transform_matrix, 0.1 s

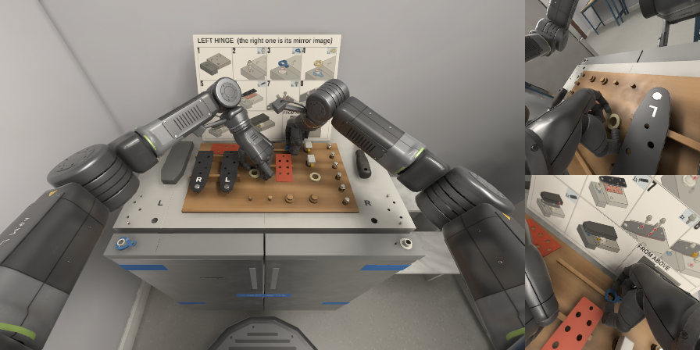R 620 -85 14, -18 13 -98, 98 15 -16, 14, tips 18 26 107, 17 66 108, 6 45 63, -10 43 56, -22 42 51. L 522 20 9, 0 0 -100, 61 79 0, 20, tips 17 -23 106, 17 -71 108, 6 -43 71, -10 -41 62, -21 -40 57. Base. Head 0 43. Camera 132 0 464, 65 0 -76, 0 -100 0
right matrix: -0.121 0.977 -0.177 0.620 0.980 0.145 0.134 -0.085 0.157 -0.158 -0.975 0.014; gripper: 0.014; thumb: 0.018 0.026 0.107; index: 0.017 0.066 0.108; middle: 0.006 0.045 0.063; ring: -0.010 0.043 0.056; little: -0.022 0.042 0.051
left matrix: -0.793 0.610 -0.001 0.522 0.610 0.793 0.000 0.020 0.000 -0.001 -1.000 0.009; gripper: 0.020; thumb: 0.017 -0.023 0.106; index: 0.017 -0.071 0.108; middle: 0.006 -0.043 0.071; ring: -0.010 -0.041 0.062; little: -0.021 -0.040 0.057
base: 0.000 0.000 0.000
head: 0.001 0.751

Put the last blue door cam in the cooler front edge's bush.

right matrix: -0.120 0.977 -0.178 0.620 0.980 0.145 0.134 -0.085 0.157 -0.158 -0.975 0.013; gripper: 0.000; thumb: 0.018 0.032 0.104; index: 0.019 0.058 0.105; ring: -0.010 0.044 0.055; little: -0.021 0.041 0.051
left matrix: -0.793 0.610 -0.001 0.522 0.610 0.793 0.000 0.020 0.001 0.000 -1.000 0.009; gripper: 0.021; thumb: 0.016 -0.022 0.106; middle: 0.006 -0.044 0.072; ring: -0.010 -0.041 0.064; little: -0.021 -0.039 0.058
